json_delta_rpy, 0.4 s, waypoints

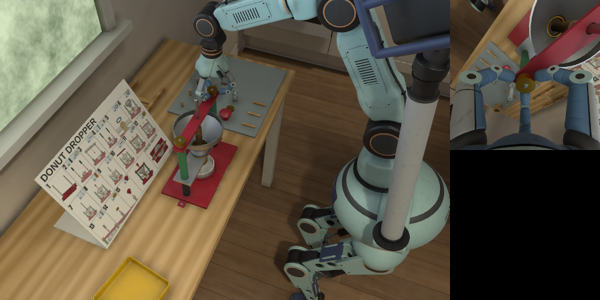R 478 -14 244, 0 1 -100, 96 29 1, 36, tips 0 -27 133, 23 13 132, -23 13 133. Base. Camera 86 862 1120, 24 -60 -77, -93 -37 0

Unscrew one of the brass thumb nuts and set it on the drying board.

{"arm": {"position": {"x": 0.1, "y": 0.2, "z": -0.2}, "rotation": {"roll": 0.2, "pitch": 0.2, "yaw": -51.5}, "thumb": {"thumb_x": 0.0, "thumb_y": 0.1, "thumb_z": 0.1}, "index": {"index_x": 0.3, "index_y": 0.1, "index_z": 0.1}, "middle": {"middle_x": 0.1, "middle_y": 0.0, "middle_z": 0.1}}}
